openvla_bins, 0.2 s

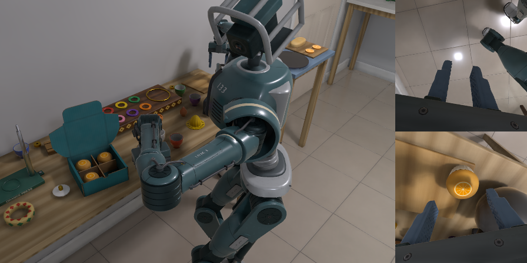R 107 -349 1954, -7 91 41, 99 11 -9, 70. L -146 150 1183, -4 81 58, 92 -20 34, 28. Base. Camera 980, 4 -80 -59

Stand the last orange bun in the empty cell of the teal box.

128 141 134 128 128 128 163 128 128 128 128 128 128 64 128 128 128
